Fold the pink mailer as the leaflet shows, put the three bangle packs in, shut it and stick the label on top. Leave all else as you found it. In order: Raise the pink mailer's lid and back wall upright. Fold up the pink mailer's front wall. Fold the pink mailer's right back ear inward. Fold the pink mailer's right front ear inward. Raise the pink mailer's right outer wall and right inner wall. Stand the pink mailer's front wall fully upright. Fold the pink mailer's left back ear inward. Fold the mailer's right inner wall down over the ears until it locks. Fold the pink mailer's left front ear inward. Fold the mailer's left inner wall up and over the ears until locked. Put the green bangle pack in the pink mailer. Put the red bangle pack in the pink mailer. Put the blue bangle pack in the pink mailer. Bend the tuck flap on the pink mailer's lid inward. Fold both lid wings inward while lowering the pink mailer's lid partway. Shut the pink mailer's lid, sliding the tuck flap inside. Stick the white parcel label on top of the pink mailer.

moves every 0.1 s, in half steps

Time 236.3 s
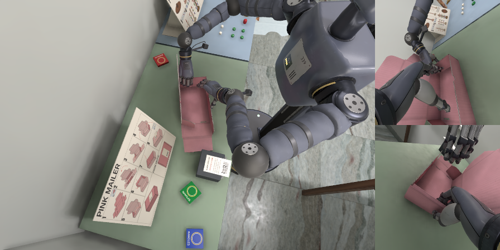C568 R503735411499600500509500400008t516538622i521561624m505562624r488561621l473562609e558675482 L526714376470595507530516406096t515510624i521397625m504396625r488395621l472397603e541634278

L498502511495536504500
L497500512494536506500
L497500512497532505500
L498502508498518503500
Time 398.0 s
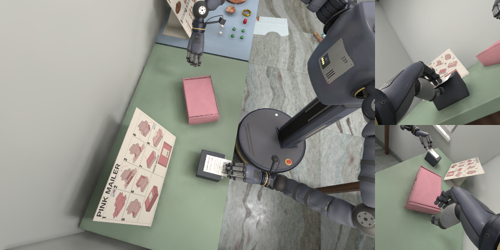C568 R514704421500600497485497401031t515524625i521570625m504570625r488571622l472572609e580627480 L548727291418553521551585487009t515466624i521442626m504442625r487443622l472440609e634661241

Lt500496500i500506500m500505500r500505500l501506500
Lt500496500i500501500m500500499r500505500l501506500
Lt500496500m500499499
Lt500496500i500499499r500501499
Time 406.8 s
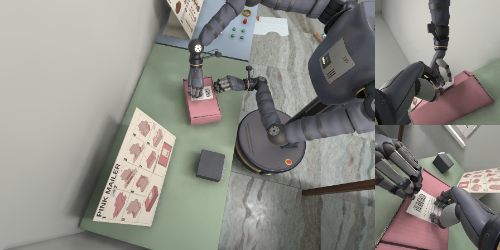C568 R515724388500600497504497400025t518529623i521568625m504568625r488571622l472572609e567641455 L538721392416553489553585507015t515468624i521438625m504437625r488437621l473435609e596700318

R519476504t497496501i500501500 L540474445501512487500i500484500m500485500r500484500l500485500
R542478504t499497500m500501500 L528472423499514486500l500490499
R554490507t500498500 L520474414499514486500l500495499e501470386
R554502507 L516478412499514486500e506462386
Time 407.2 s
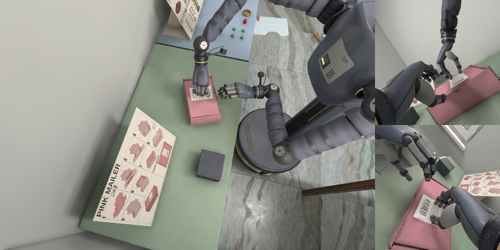C568 R522720389500600497504497400030t515524624i521569625m504570625r488571622l472572609e569636461 L546715376423563498563577500051t515486624i521420625m504420625r487420621l472418609e599697296

R536524506 L513480412499514486500e513456389
R515544502 L513478412499512486500e522450390
R504538500 L511480413501512487500e529444394
R503522502 L508484418501512487500t500502500i500498500m500498500r500498500l500498500e534438397
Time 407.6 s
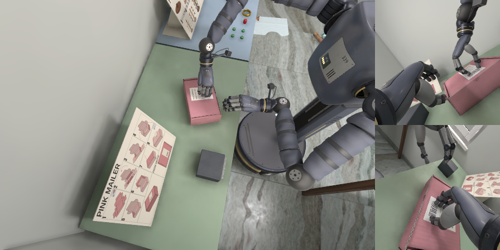C568 R527724390499600497504497400031t515524624i521569625m504570625r488571622l472572609e570637464 L550710357430571506571570493052t515487624i521420625m504420625r487419621l472417609e603686272

R499504502 L503492445499508490500t500510500i500490500m500489500r500490500l501494500
R495480501t500500501 L498498480500504496500t500518500i500482500m500481500r500484500l500487497
R475472499 Lt500521499i500478498m500478500r500477500l500484494
R454478495 Lt500516498i500485498m500484500l500488495
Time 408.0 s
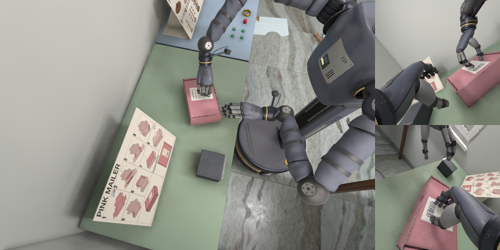C568 R524721390500600497504497400031t515524624i521569625m504570625r488571622l472572609e570635463 L551709350434574509574567490088t515504624i521401625m504401625r487402622l472404606e607680263

R444492492 Lt500508499m500492500l500492496
R439500489 L498502499l499496498
R438504490
R440504494
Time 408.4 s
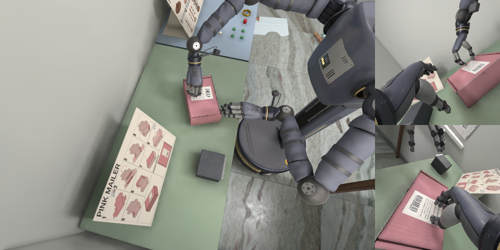C568 R512720388501600497504497400031t515524625i521569625m504570625r488571622l472572609e566641453 L551709350434574509574567491096t515512623i521394624m504394625r487393622l472396602e607681263

R458522496
R482544499
R496538500
R502530501
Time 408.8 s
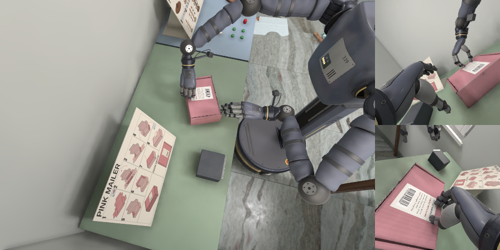C568 R506723387500600496504496400031t517523624i521569625m504570625r488571622l472572609e565647446 L551709351434574509574567491096t515512623i521394624m504394625r487393622l471396602e607680263

hold
hold
R502530501498498499500t497500500
hold
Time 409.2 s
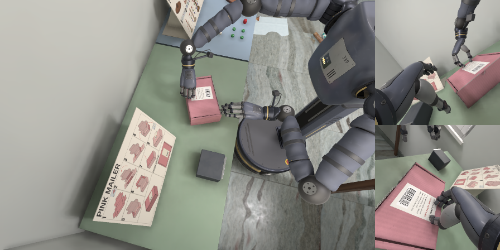C568 R506723387500600498504498400031t517524624i521569625m504570625r488571622l472572609e565646445 L552709351433574509574567491096t515512623i521394624m504394625r487393622l471396602e607681263

hold
Rt496500501
R500514500
R500480500
R503450514496504500500t496492500i500509500m500508500r500508500l501508500
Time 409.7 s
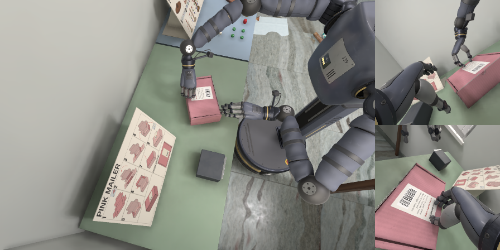C568 R506722387500600498505498400031t514523625i521569625m504570625r488571622l472572609e565645446 L551709351434574509574567491096t515512623i521394624m504394625r487393622l471396602e607681263

R515440544495512501500t500483500i500517500m500517500r500516500l500517500
R528450570496520502500t502477500i500523500m500522500r500518501l500521498e530444593
R531458580496522500500t503476500i500525500m500524500r500522500l500520494e537448590
R529462580496522500500t502480498m500520500r500521499l500514494
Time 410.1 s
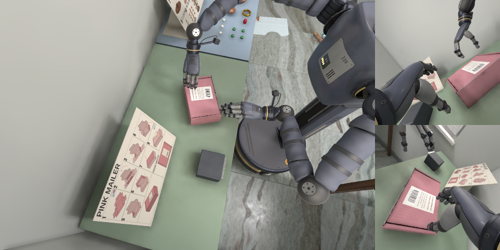C568 R510711400499600495492495400081t515499625i521596626m504594626r488592623l472596607e571633464 L551709351434574509574567491096t515512623i521394624m504394625r487393622l471396602e607681263

R526464577496524500500
R527462575496524500500i500504499l499506497
R528460578497522501500
R523468566498518499500
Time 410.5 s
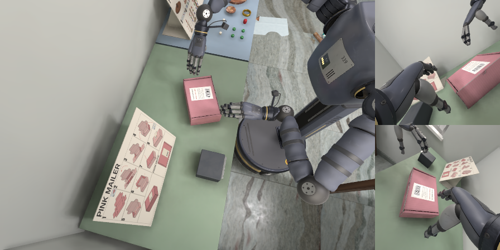C568 R516702417497600492474492404096t515488623i521604625m504606626r488606621l472604602e582625482 L551709351434574509574567491096t515512623i521394624m504394625r487393622l471396602e607681263

R513484533
Re508506510
R498500499500500500500
hold
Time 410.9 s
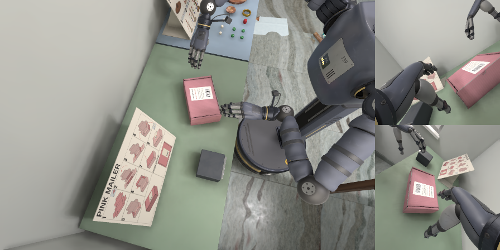C568 R517700421497600492470491405096t515488623i521605625m504606626r488606621l472604602e586625486 L551709350434574509574567491096t515512623i521394624m504394625r487393622l471396602e607681263

hold
hold
hold
hold
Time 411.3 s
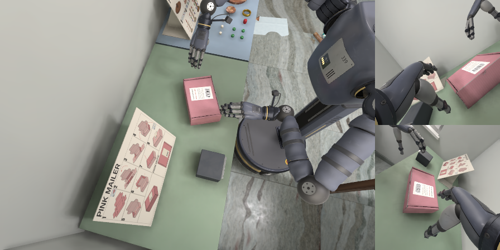C568 R517700421497600492471491405096t515488623i521605625m504606626r488606621l472604602e586625486 L551709351434574509574567491096t515512623i521394624m504394625r487393622l471396602e607681263

hold
hold
R500500500
hold
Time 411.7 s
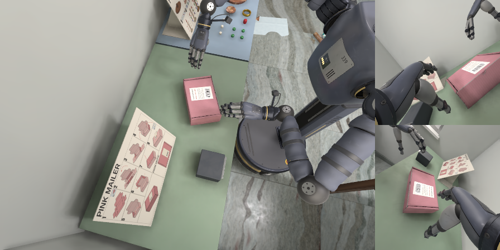C568 R517700421497600492471491405096t515488623i521605625m504606626r488606621l472604602e586625486 L551709351434574509574567491096t515512623i521394624m504394625r487393622l471396602e607681263

hold
hold
hold
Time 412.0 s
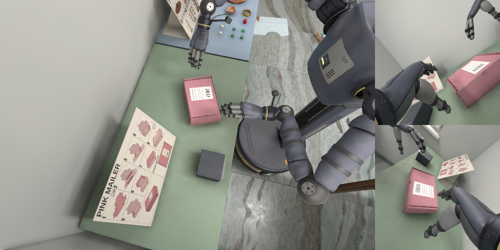C568 R517700421497600492471491405096t515488623i521605625m504606626r488606621l472604602e586625486 L551709351434574509574567491096t515512623i521394624m504394625r487393622l471396602e607681263

hold
hold
hold
hold
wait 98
done
